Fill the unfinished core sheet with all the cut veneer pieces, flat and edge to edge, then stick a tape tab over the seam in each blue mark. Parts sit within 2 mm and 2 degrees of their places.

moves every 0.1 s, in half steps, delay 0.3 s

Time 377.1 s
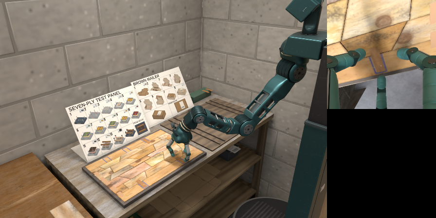C526 R514706539497600506600503495063t500460652i534520653m465520653e591675554

R500512500
R500512500
R500508500
R500506500
hold
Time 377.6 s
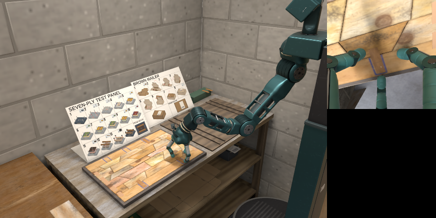C526 R514708539497600506600503495063t500460652i534520653m465520653e591675554

R499500502
hold
R498500504
hold
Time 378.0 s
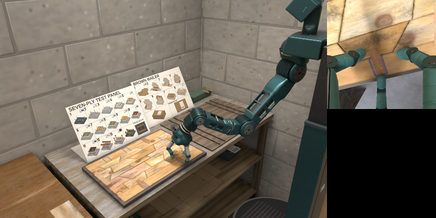C526 R514709539497600506600503495063t500460652i534520653m465520652e591676554

R499500502
R499500502
R498500504
hold
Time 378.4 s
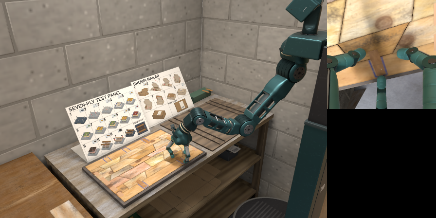C526 R513709540497600506600503495063t500460652i534520653m465520652e591675554

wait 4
Rm501499500
hold
hold
R500496500
R500492500t500497500i503502500m499501500
R497492501t500491500i508505500m493504500
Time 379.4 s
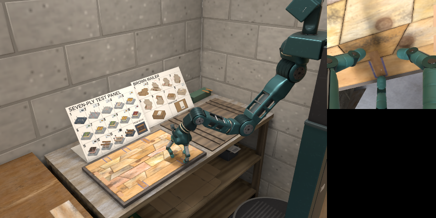C526 R513709540497600506600503495064t500460652i534520653m465520653e591675554

R496494503t500486500i512507500m488507500
R496496507498498499500t500484500i515509500m485509500
R495498509t500483500i516509500m484509500
R492498512t500483500i516509500m484509500
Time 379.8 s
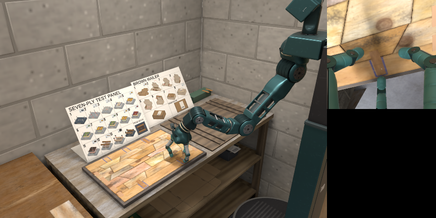C526 R513707540497600506600503495074t500454652i539522653m462522653e591675554

R491498513498498499500t500487500i512507499m488507499
R491498513
R494500512498498499500
R493502514t500499500i501501500
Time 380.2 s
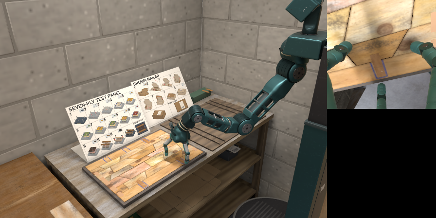C526 R511707543498600505600502496121t500431653i559534653m441534653e589674556

R493502514498498499500
R492502512
R493502510
R495500506
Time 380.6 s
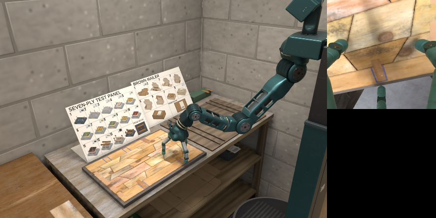C526 R510707545498600504600502497127t500428653i562536652m438536652e588674557

R498500504
hold
R499500502498498499500
hold
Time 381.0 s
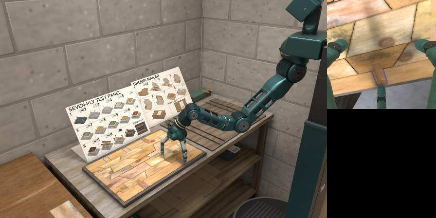C526 R508707547499600504600501498127t500428652i563536652m438536652e587673558

R500500500500500500500
hold
hold
R503502499
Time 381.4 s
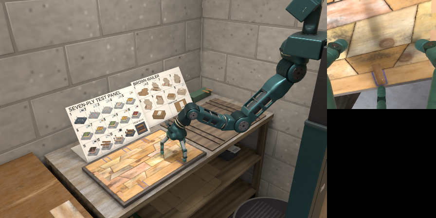C526 R508707547499600503600501498127t500428652i563536652m438536652e587673559

R504506497
R501506498
R500506500
R500504500
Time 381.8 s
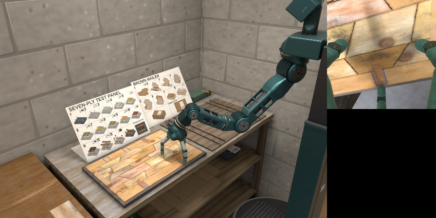C526 R509708547499600503600501498127t500428652i563536652m438536652e588673558

hold
hold
R499500502
hold
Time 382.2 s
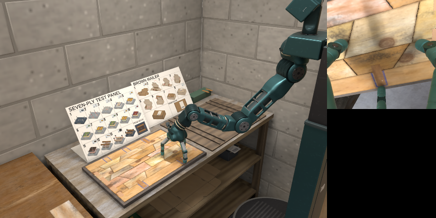C526 R509709547499600503600501498127t500428652i563536652m438536652e588673558

R496500503
hold
R498500504
hold
R499500502
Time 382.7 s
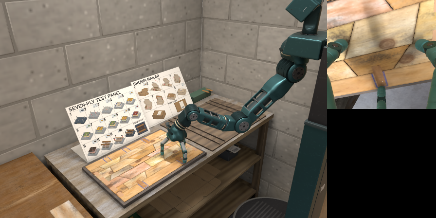C526 R508709547499600503600501498127t500428652i563536652m438536652e587673559

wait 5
R501498498
R502500496
hold
R503502499
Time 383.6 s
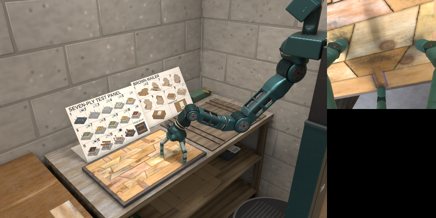C526 R508709548499600503600501498128t500428652i563536652m438536652e587673559

hold
hold
hold
hold
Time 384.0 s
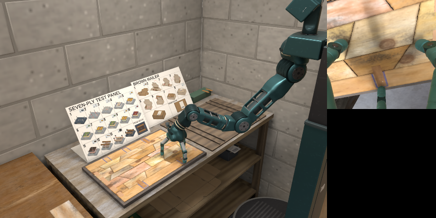C526 R508709547499600503600501498128t500428652i563536652m438536652e588673559

Rm500500501
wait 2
R500502500
Rm499500500
R499502502
hold
R499502502
R496502503
hold
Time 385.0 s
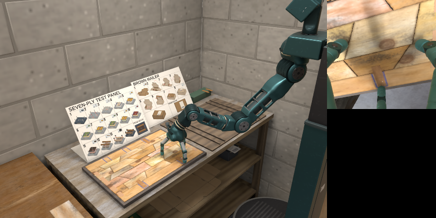C526 R508709547499600503600501498128t500428652i563536652m437536653e587673559

hold
R497500501
R496500503m502499500
hold
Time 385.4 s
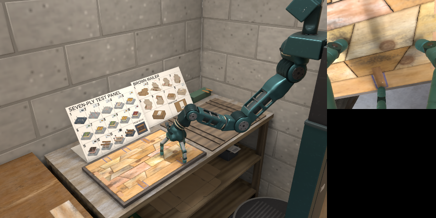C526 R508709548499600503600501498129t500428652i563536652m436537652e587673559

Rm503498500
R499500502
Rm503498501
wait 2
Rm504498501
hold
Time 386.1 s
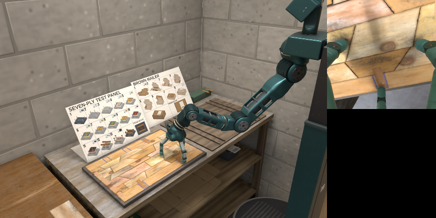C526 R508709548499600503600501499129t500428652i563536652m436537652e587673559

Rm505497501
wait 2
Rm506497501
R498502504
Rm506496502
hold
R498500504m507496502
R495502504
Rm508495502
hold
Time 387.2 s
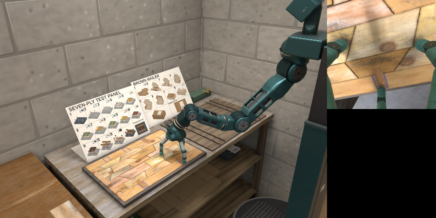C526 R507709548499600503600501499129t500428652i563536652m436537652e587673559

Rm510494502
hold
Rm511494502
hold
R498500504m512493502
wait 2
Rm513493502
R495502504
R496502507m513492502
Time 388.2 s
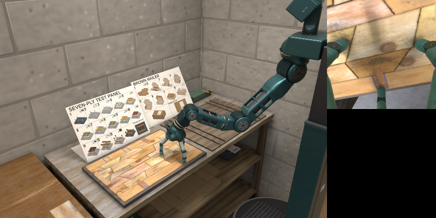C526 R507709548499600503600501499129t500428652i563536652m435537652e587673559

R495502509
R494502508m514492502
R494500508m515491502
R494500508501502503500
Rm516491502
Rm517490502
